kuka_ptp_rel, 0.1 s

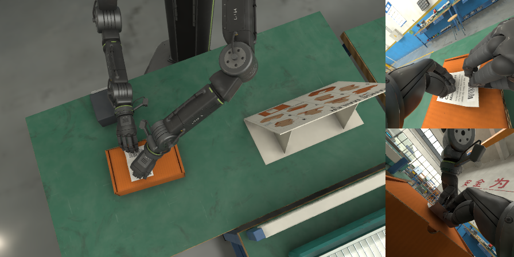R joints 27 -1 -38 70 -7 -5 18, 633 96 905, 67 39 -63, 50 40 77, 0, tips 14 34 104, 18 42 105, 4 43 105, -10 42 101, -23 40 92. L joints 82 28 -109 63 80 -26 31, 678 131 890, 2 -15 -99, -95 30 -6, 3, tips 11 -33 104, 17 -48 106, 3 -49 105, -10 -48 102, -23 -50 92. Torso joints 763. Base. Camera 800 366 1927, -29 -11 -95, -36 93 0

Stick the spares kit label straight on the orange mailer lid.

R: PTP_REL {A1 0.03, A2 -0.02, A3 0.00, A4 -0.07, A5 0.01, A6 0.02, A7 0.01}
L: PTP_REL {A1 -0.03, A2 -0.08, A3 -0.01, A4 -0.03, A5 -0.13, A6 0.00, A7 0.16}
L: GRIP(6.4)
